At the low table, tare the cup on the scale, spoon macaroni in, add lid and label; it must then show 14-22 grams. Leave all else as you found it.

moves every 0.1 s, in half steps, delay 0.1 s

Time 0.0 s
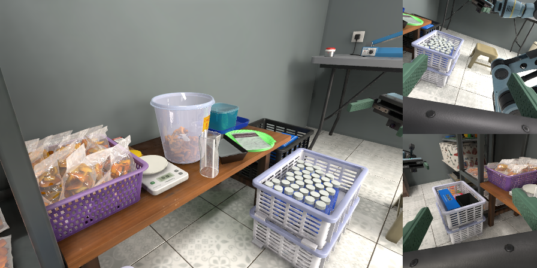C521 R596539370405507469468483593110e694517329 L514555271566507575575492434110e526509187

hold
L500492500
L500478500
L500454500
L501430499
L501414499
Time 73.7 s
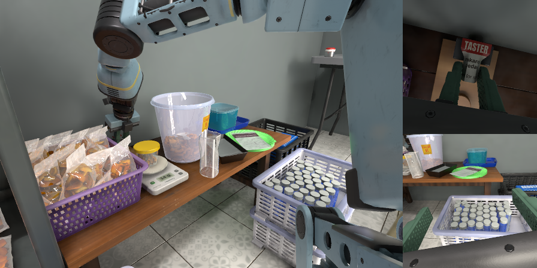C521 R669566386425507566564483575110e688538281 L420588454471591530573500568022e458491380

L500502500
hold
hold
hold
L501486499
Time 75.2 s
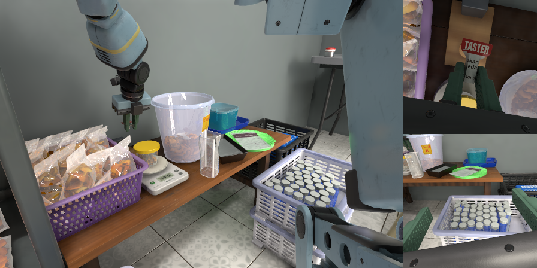C521 R669566386425507566564483575110e688539281 L441569432479594526579501561017e453461362

L567506428492512491500
L551504446493508493500e501482482
L533502465496506496500
L517502483497502497500
L506502494
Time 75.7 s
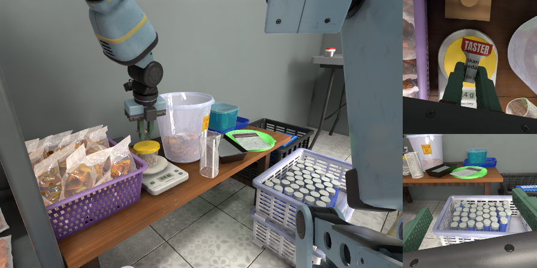C521 R670566386425507566564483575110e688538281 L454569418486596522584500554017e454455358

hold
hold
hold
hold
L501514501
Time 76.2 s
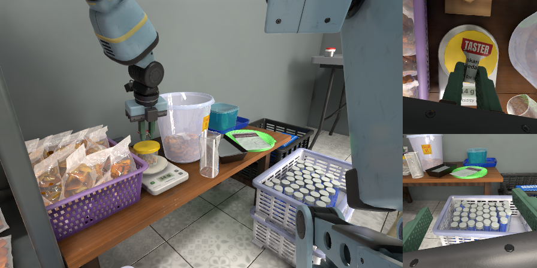C521 R669566386425507566564483575110e688538281 L455570417486597521584500554017e454455358

L503526500
L501530499
L500524500
L500514500
L500504500500500500524
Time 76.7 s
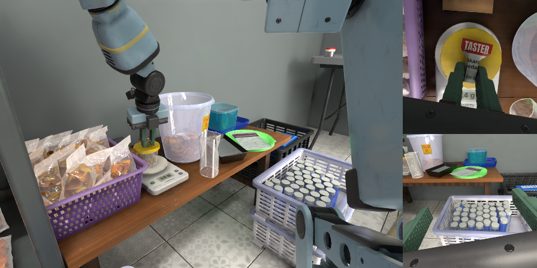C521 R669566386425507566564483575110e688538281 L455576417486597521584500554017e453460361

hold
hold
hold
L500498500
L499486501
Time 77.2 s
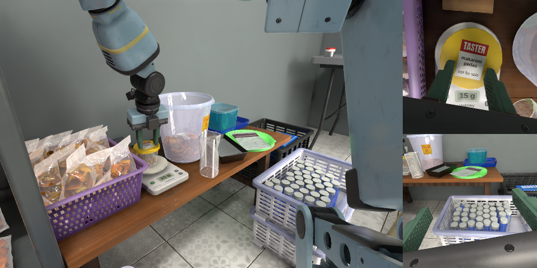C521 R669566386425507566564483575110e688538281 L455576417487597521584500554041e453460361

L496472504
L493468510
L493474513
L496484510
hold
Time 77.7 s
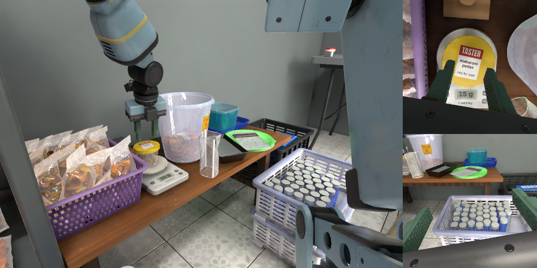C521 R669566386425507566564483575110e688538281 L454569419487597521584500554041e454456360

hold
L500502500500502500460
hold
L500500500
hold
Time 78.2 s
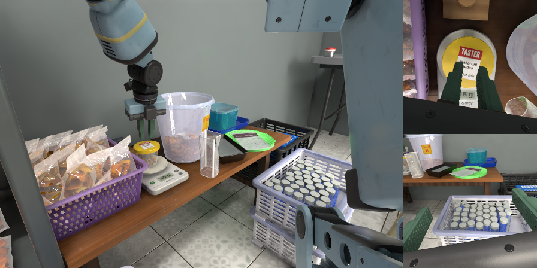C521 R669566386425507566564483575110e688538281 L454569419487597521584500554013e454456360

hold
hold
hold
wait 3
L494514506
L491528511
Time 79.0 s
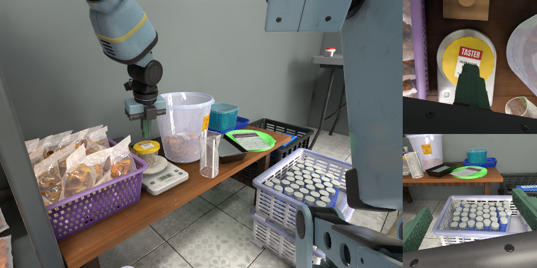C521 R669566386425507566564483575110e688538281 L454569420487597522584500554000e454457360

L493532510
L496528507
L499524504
L499516501
L500512500
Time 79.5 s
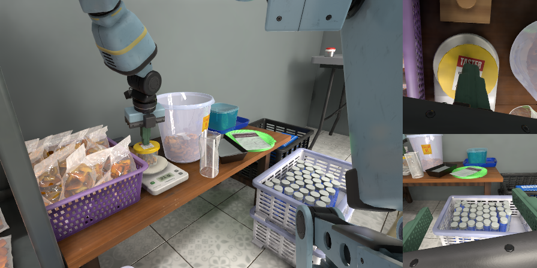C521 R670566386425507566564483575110e688538281 L452576422487597522584500554000e453462363

hold
hold
L500510500
L500500500
L500484497
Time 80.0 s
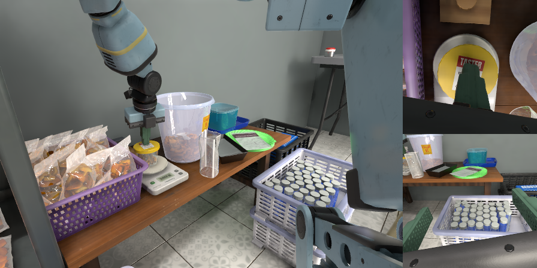C521 R670566386425507566564483575110e688538281 L452576422487597522584500554000e453461363

L503454494e503470475
L507428490
L510416484
L511412480
L514412480500500500500
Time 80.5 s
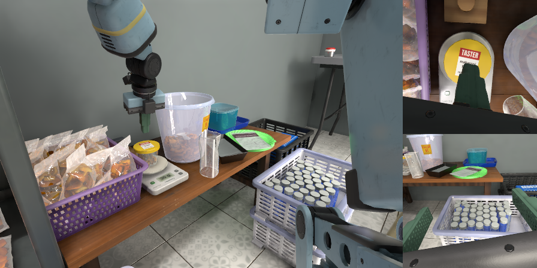C521 R669566386425507566564483575110e688539281 L453562420486597522584500554000e455451356

L514412483501498501500e523442452
L511414489503496503500e524450451
L510420493504496504540e526456458
L508442497504496504540
L504464501504498501540
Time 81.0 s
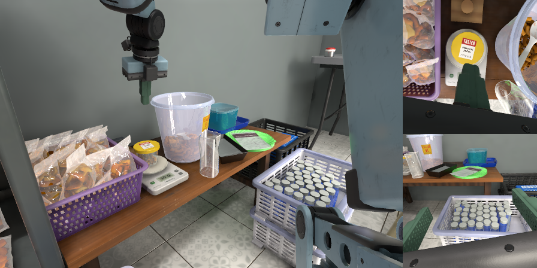C521 R669566386425507565564483575110e688539281 L457538416484596524583500556000e462435344

L501484501503498500540
L501496501500500500540
L500500500500500500540
L500500500500500500540
L500500500500500500540
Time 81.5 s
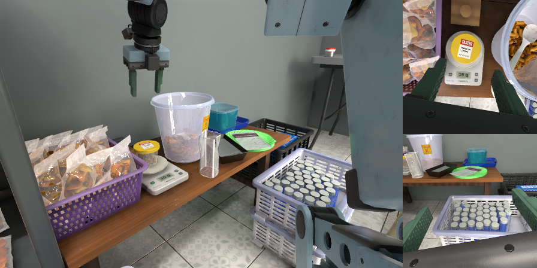C521 R669566386425507566564483575110e688539281 L457533416482595526582500557077e464433341

hold
hold
hold
hold
hold
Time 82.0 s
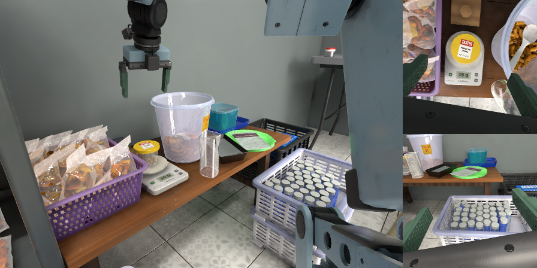C521 R669566386425507566564483575110e688538281 L458533416482595525582500557109e464433341

hold
hold
hold
hold
hold
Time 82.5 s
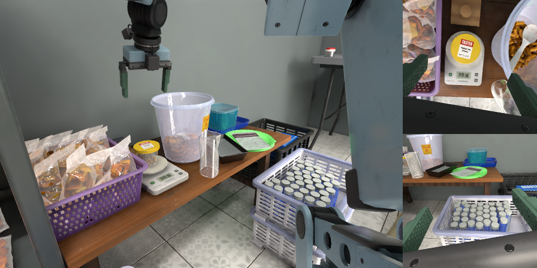C521 R669566386425507565564483575110e688539281 L458533416482595525582500557109e464433341

done
